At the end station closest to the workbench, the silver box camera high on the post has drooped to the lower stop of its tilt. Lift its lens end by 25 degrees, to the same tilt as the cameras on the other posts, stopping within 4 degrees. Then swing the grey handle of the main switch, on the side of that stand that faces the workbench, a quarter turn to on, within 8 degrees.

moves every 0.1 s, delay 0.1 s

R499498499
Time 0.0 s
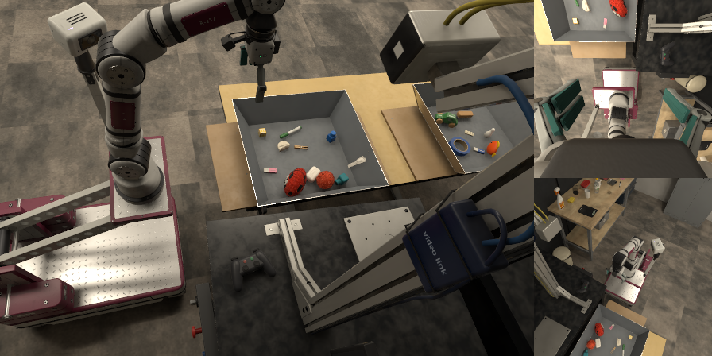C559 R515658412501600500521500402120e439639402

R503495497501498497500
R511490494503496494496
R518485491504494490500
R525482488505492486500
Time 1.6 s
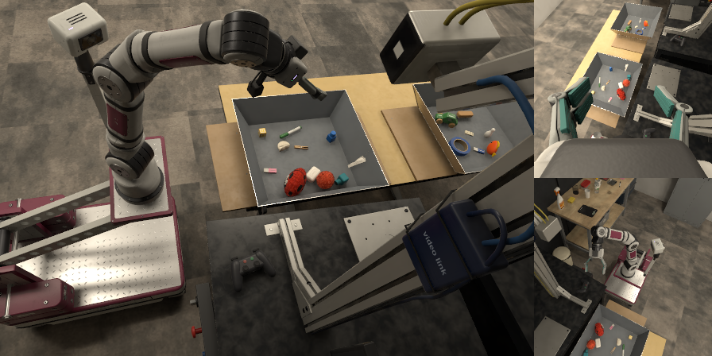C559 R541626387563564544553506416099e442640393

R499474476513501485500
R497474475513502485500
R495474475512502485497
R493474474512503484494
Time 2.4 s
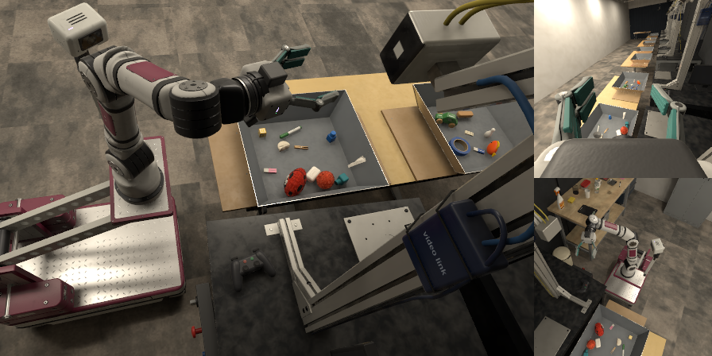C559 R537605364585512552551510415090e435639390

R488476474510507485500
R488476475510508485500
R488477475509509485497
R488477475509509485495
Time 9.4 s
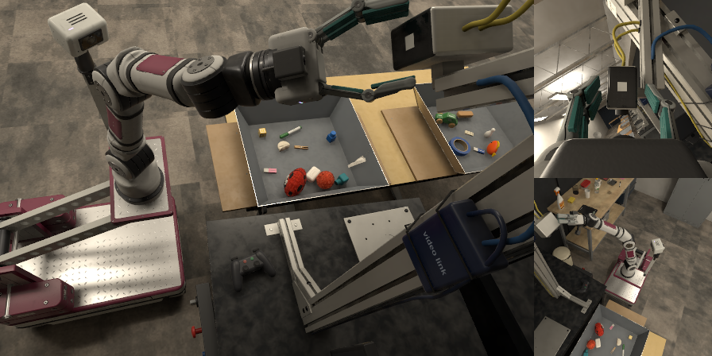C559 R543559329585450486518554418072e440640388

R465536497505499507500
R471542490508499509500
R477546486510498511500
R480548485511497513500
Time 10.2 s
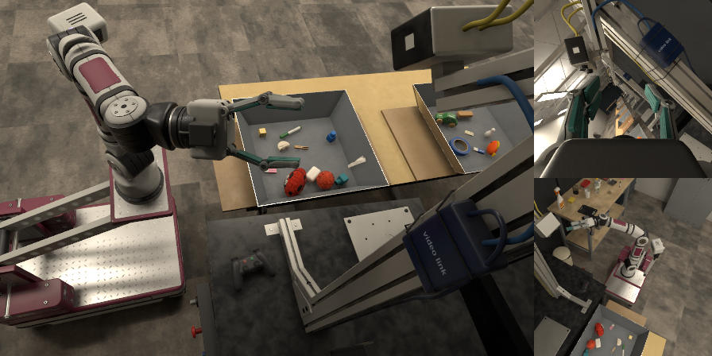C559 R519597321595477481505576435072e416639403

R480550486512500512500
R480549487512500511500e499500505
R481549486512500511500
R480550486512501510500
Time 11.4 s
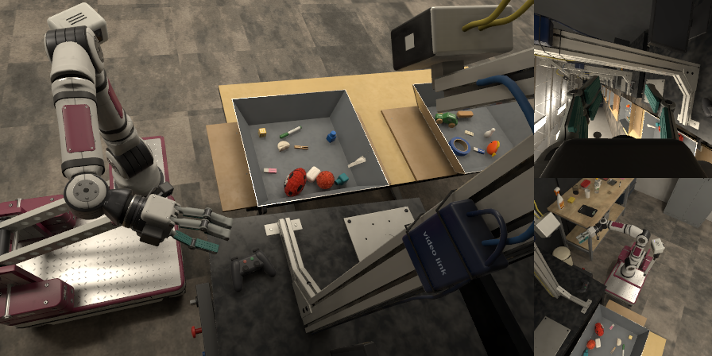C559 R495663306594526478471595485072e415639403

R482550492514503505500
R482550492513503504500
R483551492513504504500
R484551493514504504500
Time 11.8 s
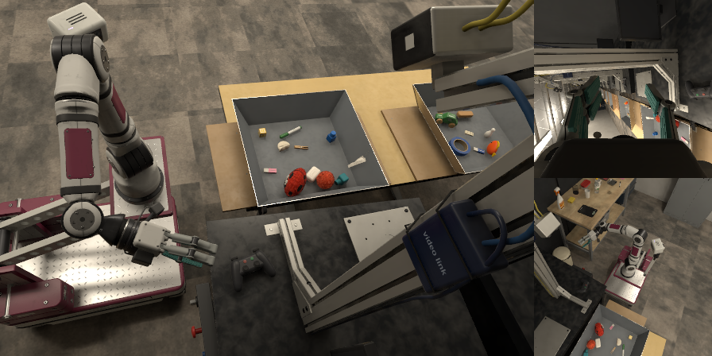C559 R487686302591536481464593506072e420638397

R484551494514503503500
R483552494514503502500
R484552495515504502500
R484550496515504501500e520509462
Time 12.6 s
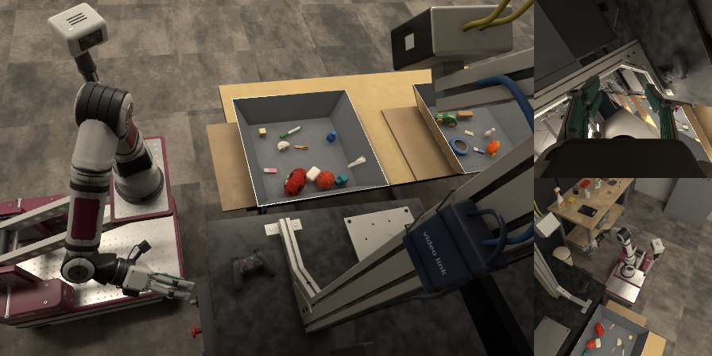C559 R474732298588546489465580549072e436645367

R486550499515503498500
R486552500516503497500
R486551499516502497500
R487552500517502496500
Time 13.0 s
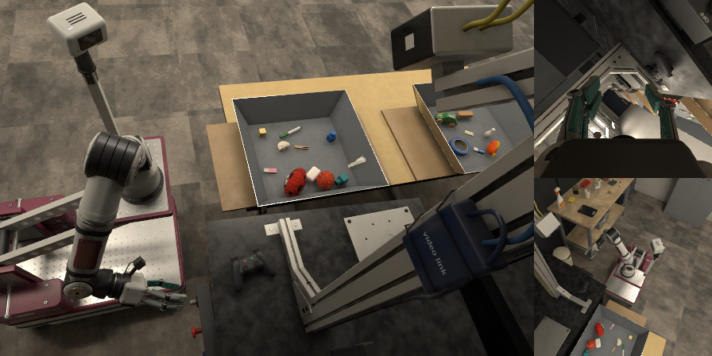C559 R468755297590544496470568567072e442658344

R487552501517502496500
R487551502516501495500
R487550502516500495500
R488549503516500494500
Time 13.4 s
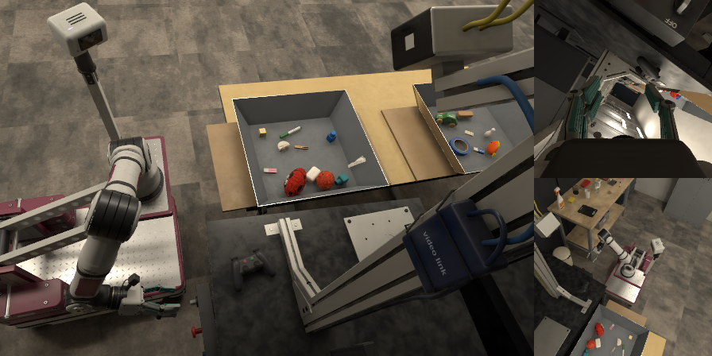C559 R462779298593537504476550583072e440680322

R489550504517500494500
R489549504516500493500e477560473
R489548504516499493500e467560478
R489548504516498492500e459560483
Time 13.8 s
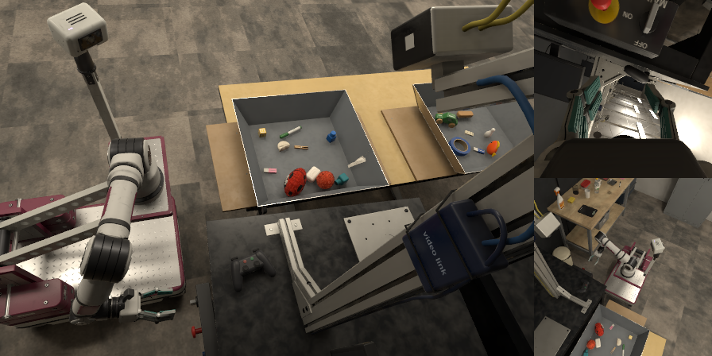C559 R458801299596525513479531593072e432706307

R490548505517498492500e455563489
R490546505516499492500e458562496
R491540504513499494500e464556501
R493530503510499495500e474544504
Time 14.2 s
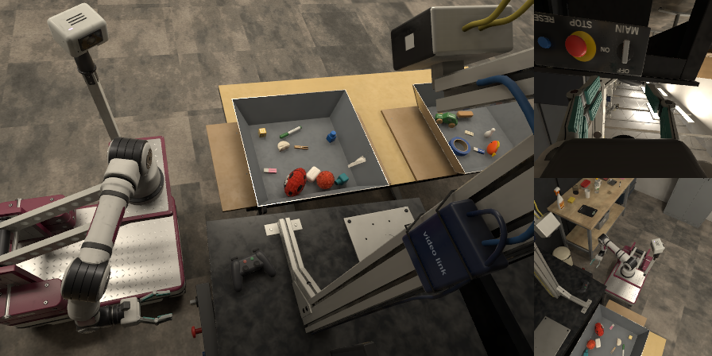C559 R454823301598508520479509597072e414734303

R496518502506500497500
R497508501503500499500
R498501500
hold
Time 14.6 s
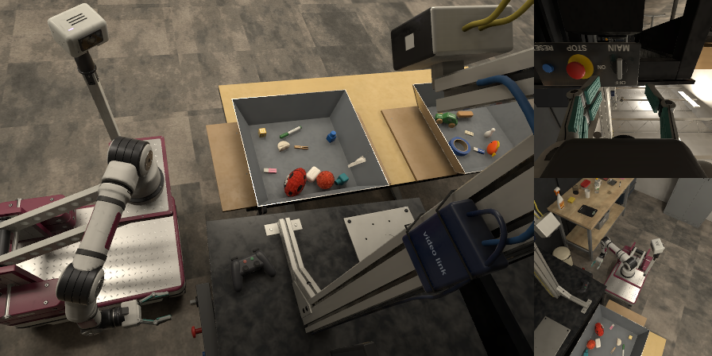C559 R452832302598500522478500598072e407747304

hold
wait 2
R500499501
R501499501
hold
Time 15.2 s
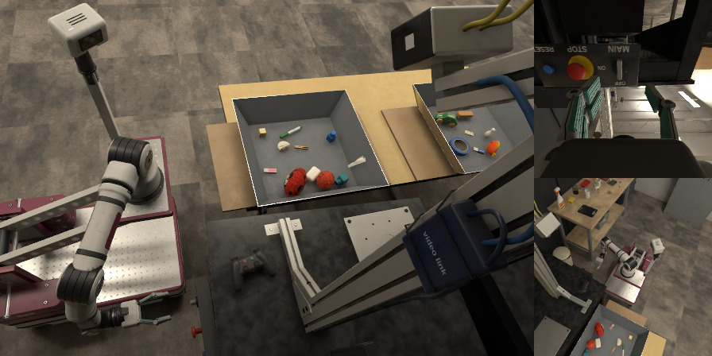C559 R451833302598500522478500598072e407747304

hold
hold
R510500501500500500474
R521501502500500500468
R530502504
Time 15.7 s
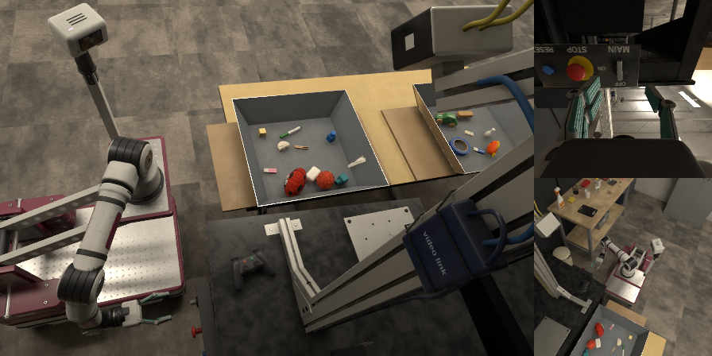C559 R453833302598501522478500598071e408747304

R533503505500501499481
R533502505
R528500506
R519499505
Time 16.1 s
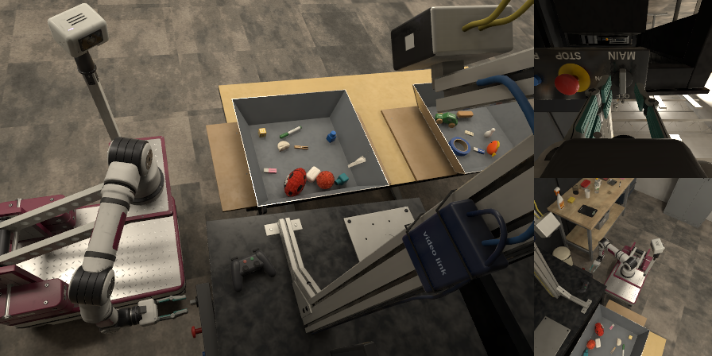C559 R467835304598499521479500598038e415748303

R512499503
R505498502
hold
hold
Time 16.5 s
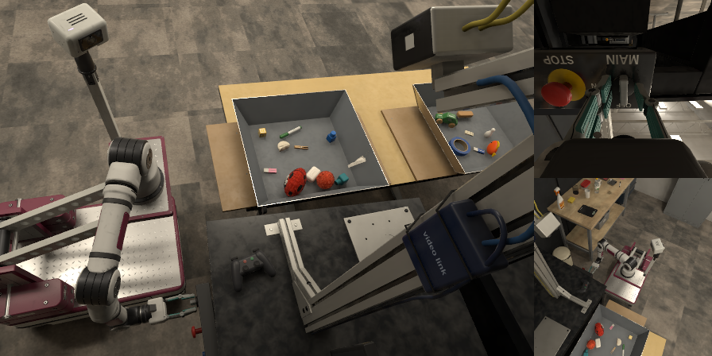C559 R474835305598500521479500598038e418748303

R499498500500500500462
hold
hold
hold
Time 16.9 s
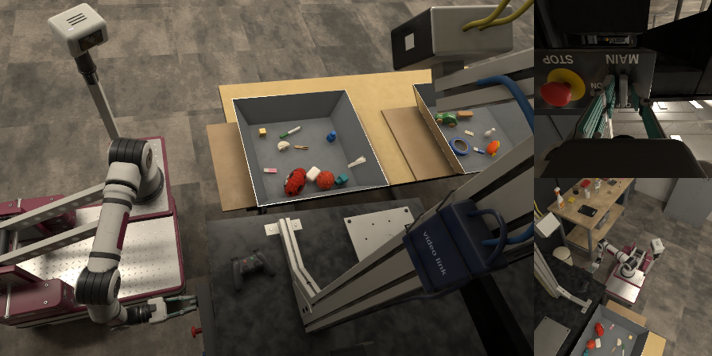C559 R473835305598500521479500598016e418748303

R500499500502500501500
R500499500513500504500
R500499500526499507500
R499499500538499510500
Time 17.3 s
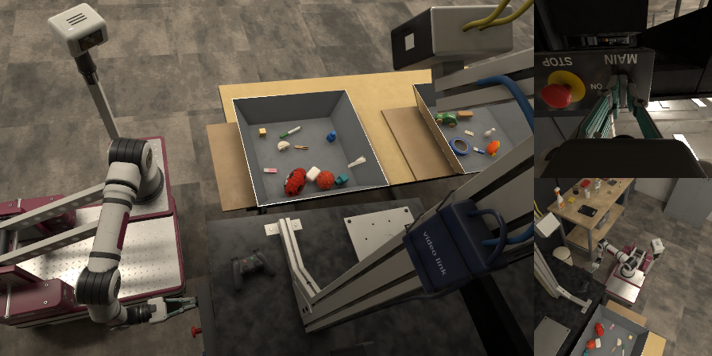C559 R473835305598500521479492597012e418748303

R499499500546499511500
R499499500549499512500
R499499500550499512500
R499499500548499512500
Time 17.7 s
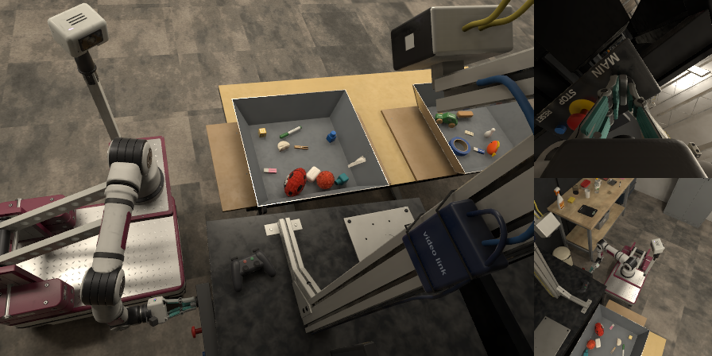C559 R473835305598500521484432572012e421748303

R499499500545499511500
R499499500538499509500
R499499500529499507528
R499499500517499504500
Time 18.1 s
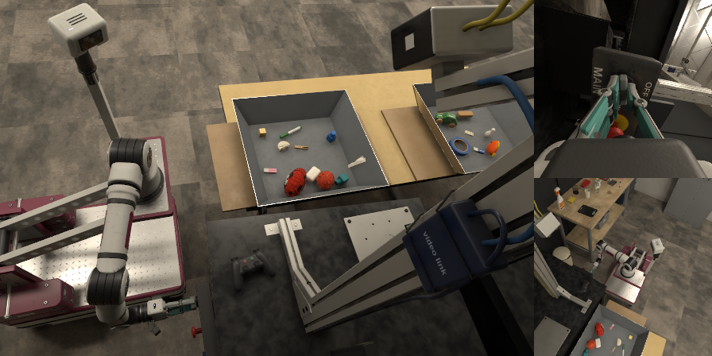C559 R473835305598500520497401515012e424748303

R500499500506499501500
hold
hold
hold
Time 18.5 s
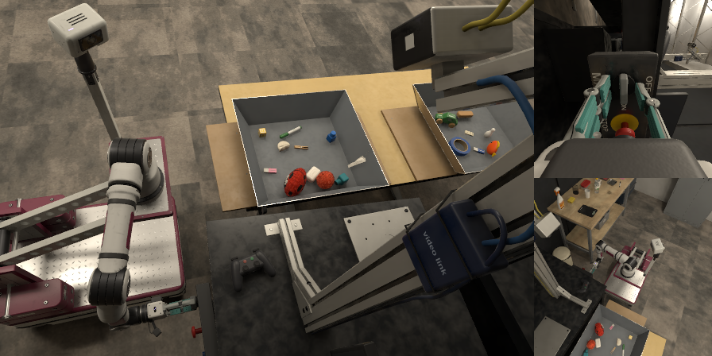C559 R473835305598500521500400499040e425748303

R486498497500500500506
R472498494500500500516e475501500
R459498491e464503501
R454499489499500500505e455502504
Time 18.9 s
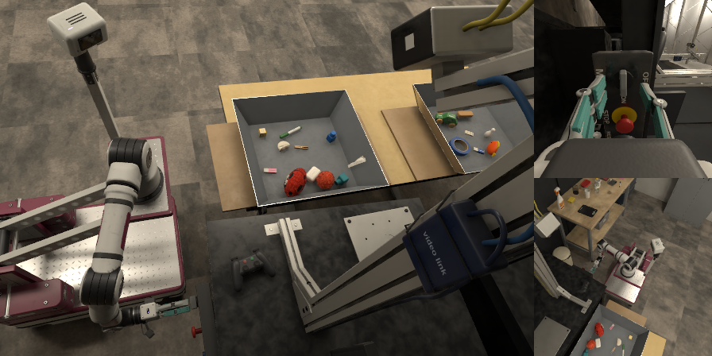C559 R466835303598500521500400499056e420748303

R463499491e464504504
R476498495
R489497497
hold
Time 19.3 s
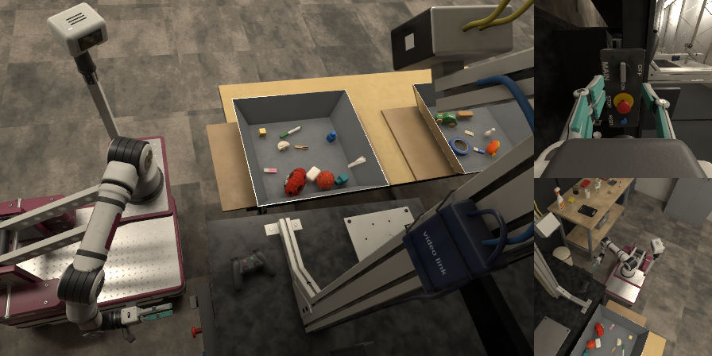C559 R452835300598500521501400499060e406749304

hold
hold
R499498501
hold
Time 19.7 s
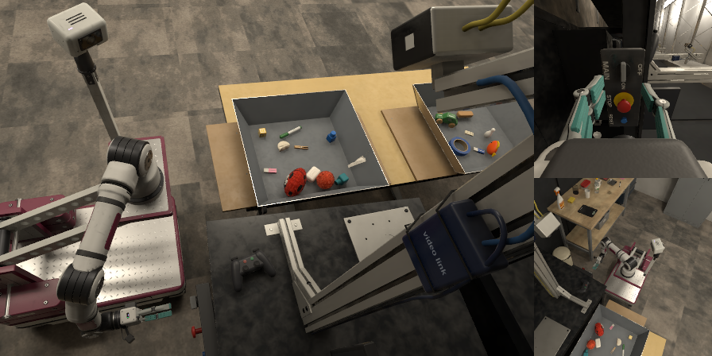C559 R452835300598500521500400499060e406750304

hold
hold
hold
hold
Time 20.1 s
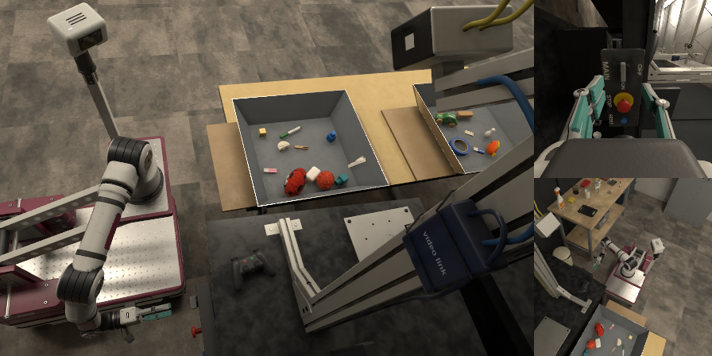C559 R451835300598500521500400499060e406750304

done
